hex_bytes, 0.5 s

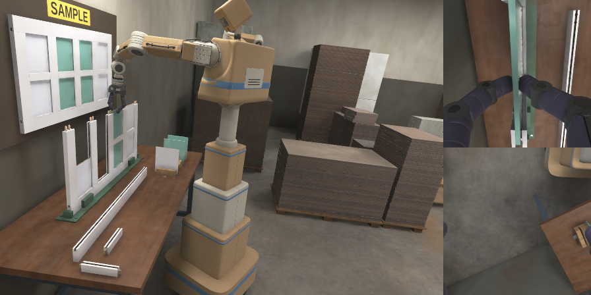R 233 160 2071, 0 100 0, -58 0 -81, 126, tips 0 -74 146, 0 74 147. L -549 339 1537, -5 100 3, 100 5 -7, 1, tips 0 9 145, 0 -9 146. Base. Camera 1453, 3 30 95, 99 -11 0

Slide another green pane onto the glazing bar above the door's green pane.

800800800800800800000800800800800800800800800800800800800DED80086380D8007A57FD800800800
